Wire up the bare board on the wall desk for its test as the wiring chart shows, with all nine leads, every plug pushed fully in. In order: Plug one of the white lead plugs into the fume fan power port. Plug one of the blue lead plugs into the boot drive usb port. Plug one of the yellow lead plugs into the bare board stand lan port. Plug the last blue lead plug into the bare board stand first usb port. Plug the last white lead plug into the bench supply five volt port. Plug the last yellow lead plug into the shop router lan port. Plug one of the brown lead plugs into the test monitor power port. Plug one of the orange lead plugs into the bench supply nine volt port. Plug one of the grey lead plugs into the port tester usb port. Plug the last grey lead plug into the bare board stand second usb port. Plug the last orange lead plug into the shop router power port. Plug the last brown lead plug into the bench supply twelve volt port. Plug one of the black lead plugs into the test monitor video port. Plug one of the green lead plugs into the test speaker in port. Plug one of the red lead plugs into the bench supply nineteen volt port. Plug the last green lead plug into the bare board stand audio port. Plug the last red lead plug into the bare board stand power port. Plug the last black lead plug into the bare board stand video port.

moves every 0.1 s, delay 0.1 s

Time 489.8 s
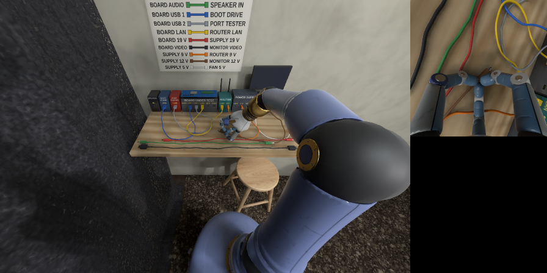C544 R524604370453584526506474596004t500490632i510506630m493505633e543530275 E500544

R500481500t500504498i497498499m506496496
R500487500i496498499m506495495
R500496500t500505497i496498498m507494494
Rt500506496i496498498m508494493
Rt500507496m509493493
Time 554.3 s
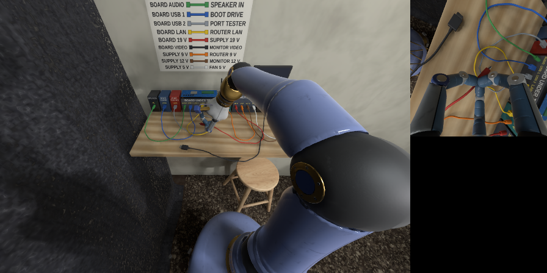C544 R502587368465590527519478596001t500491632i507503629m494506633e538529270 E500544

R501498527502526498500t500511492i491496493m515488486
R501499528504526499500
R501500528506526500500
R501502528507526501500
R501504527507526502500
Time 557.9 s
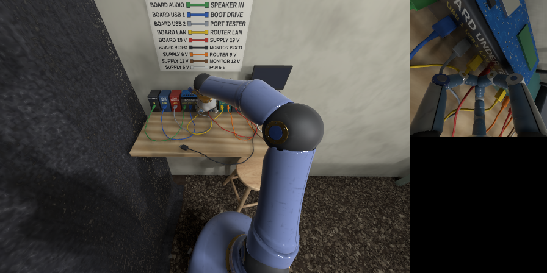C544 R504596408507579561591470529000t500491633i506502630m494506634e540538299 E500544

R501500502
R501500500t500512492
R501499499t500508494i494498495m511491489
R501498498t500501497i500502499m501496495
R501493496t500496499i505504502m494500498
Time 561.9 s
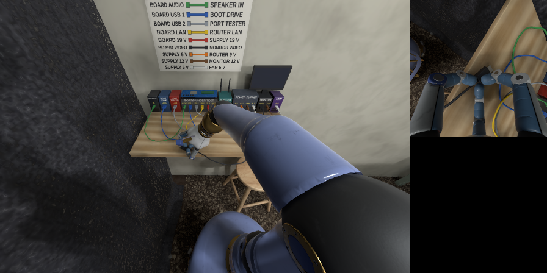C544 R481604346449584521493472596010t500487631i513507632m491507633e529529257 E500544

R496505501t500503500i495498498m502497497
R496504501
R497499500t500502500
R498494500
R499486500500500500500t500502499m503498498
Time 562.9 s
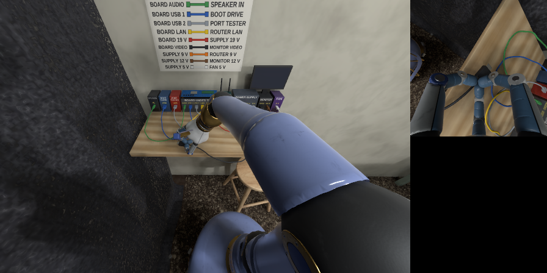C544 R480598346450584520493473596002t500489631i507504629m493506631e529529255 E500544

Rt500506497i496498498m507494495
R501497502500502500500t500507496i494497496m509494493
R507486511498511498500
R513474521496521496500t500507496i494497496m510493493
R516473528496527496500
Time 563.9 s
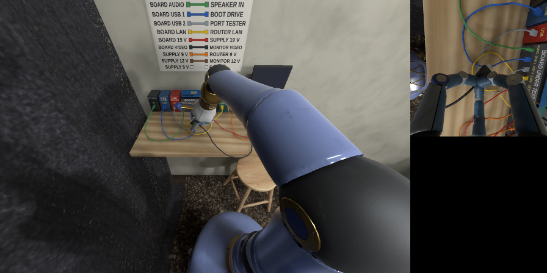C544 R494586368475588540550477583000t500491632i506503630m493506633e533529266 E500544

R523500537505528501500t500511492
R523501537506527502500
R523506536507526503500
R522513534508525503500
R518516530508522503500
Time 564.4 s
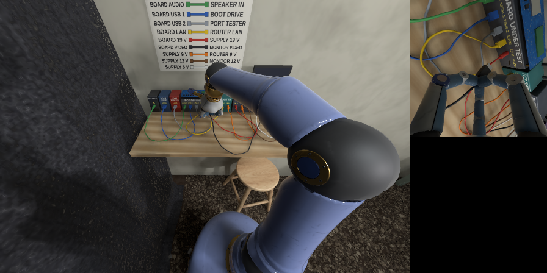C544 R507588388496584554585475546000t500491633i506503630m493506633e541531280 E500544

R514516526507516503500
R508514522505509501500
R503511518
R500507510
R500503503t500510493i491495493m513491489
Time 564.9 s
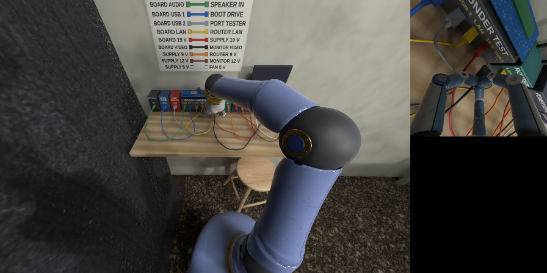C544 R513595401505580560593474526000t500491633i506503630m493506633e542534289 E500544

Rt500508495i493496495m511492491
hold
R500500501
R500500503500499500500t500508494i492496494
R500500506500498501500
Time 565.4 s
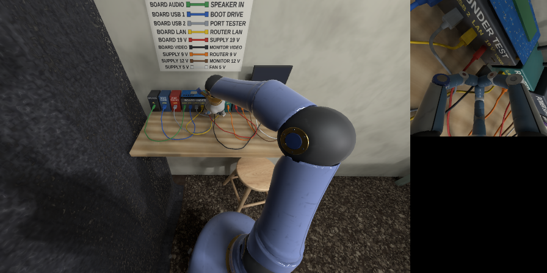C544 R513596401505580560593474526000t500491633i506503631m493506633e543534290 E500544

R500500507
R500500506501499500500e505503507
R499501506e505503507
R500500506e502503507
R500500507e500503506
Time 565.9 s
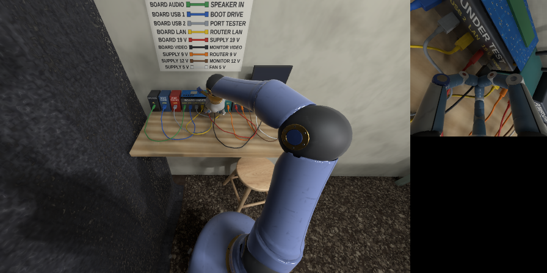C544 R512596405504579561593475528000t500491633i506503631m493506633e544536293 E500544

R501500508t500509493i491495493m513491489
R501501510t500511492i490495492m514490488
R501501510501500500500i489494491m516490487
R501501509t500512492
hold
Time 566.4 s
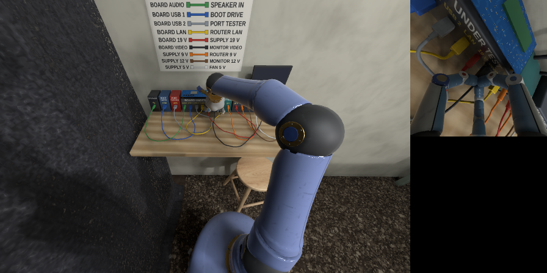C544 R513596407503579561593475528000t500491633i506502630m493505633e545537296 E500544

hold
R501502507
R501502508
R501502509
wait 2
R501501504
R500501500
R500500499t500508494i493497494m511493490
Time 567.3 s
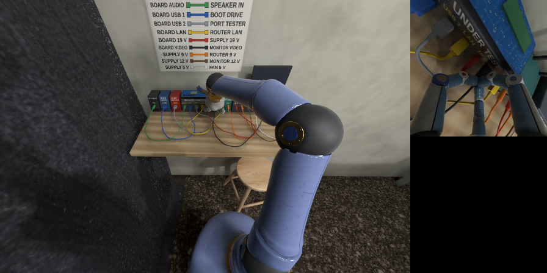C544 R513596407503579561593474528000t500491633i506502630m493505634e544536295 E500544

R500499498t500501497i500501499m502498496
R500495497t500496500i506504502m496501499
R500489494t500495500i506504502m494501499
R500478489500499500500t500495500m495501500
R500469485500498498500t500498500
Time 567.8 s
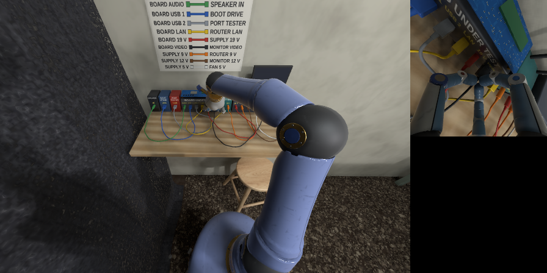C544 R512593405503579562593474528007t500488633i510505632m490506632e544535293 E500544

R500459485499494495500t500497500i503502500m497502500
R500453486499489491500t500498500
R500450487499485489500m499501500
R500448487498483487500
R500447489498482486500e503501506
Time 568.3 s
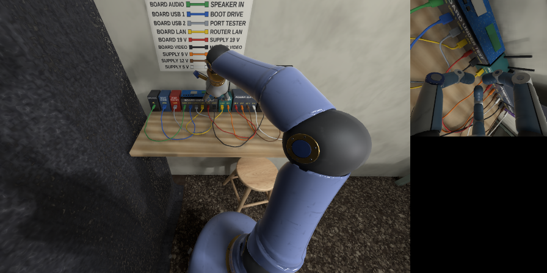C544 R512568397503579562581462545017t500483633i514508632m486508632e542532284 E500544

R500449489498482486500
R501459490498480484500
R500472491498478483500
R500486493499476482500
R500496493498474481500
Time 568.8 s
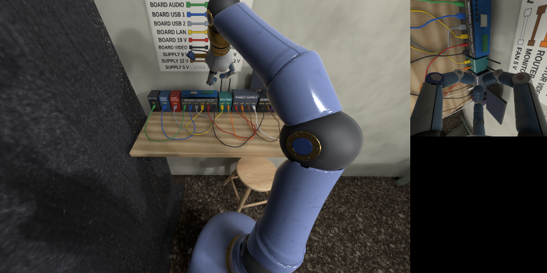C544 R513547391502580560545445571017t500483632i514508632m486508633e543533287 E500544

R500499493498473480500
R500500493498473480500
R500500493498473480500
R500500493498472480500e505499496
R501500493499472480500e505499496
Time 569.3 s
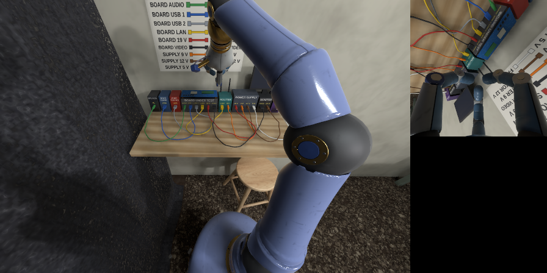C544 R512547388501581559483442580017t500483632i514508632m486508633e544532285 E500544

R501501492499472480500
R500504492498473481500
R500509492498473481500
R500517492498472481500
R500521491498474482500e498495481
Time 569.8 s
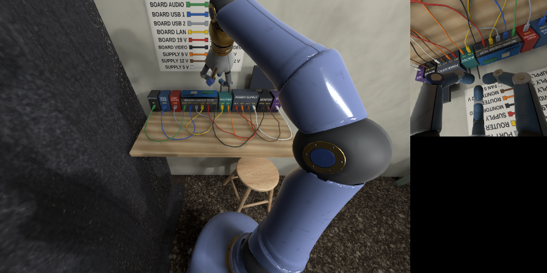C544 R513548384500581558432457560017t500483632i514508632m486508633e545531281 E500544

R501514494499484489500e499497488
R501505497
R500501499
hold
hold
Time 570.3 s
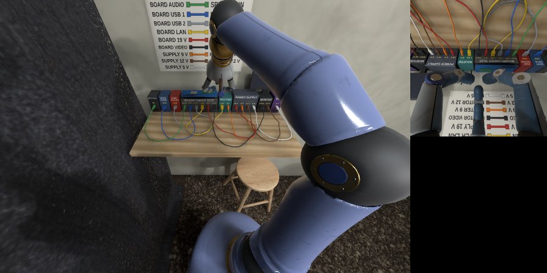C544 R513554381500582557413471541017t500483632i514508632m486508633e544530275 E500544

hold
hold
hold
hold
hold
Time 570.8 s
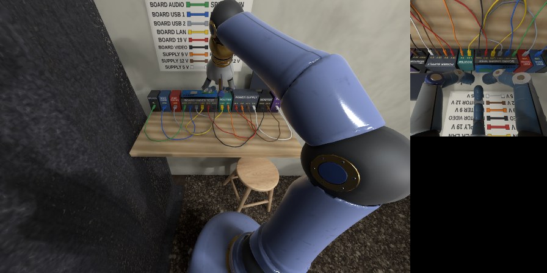C544 R513554381500582557413471541017t500483632i514508632m486508633e544530275 E500544

hold
hold
hold
hold
hold
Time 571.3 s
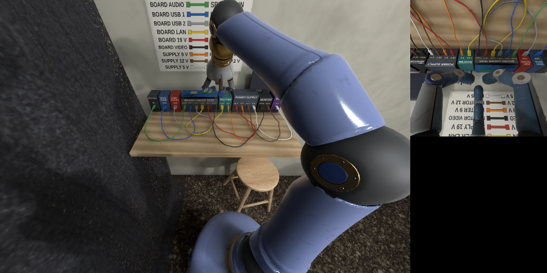C544 R513554381500582557413471541017t500483632i514508632m486508633e544530275 E500544

done
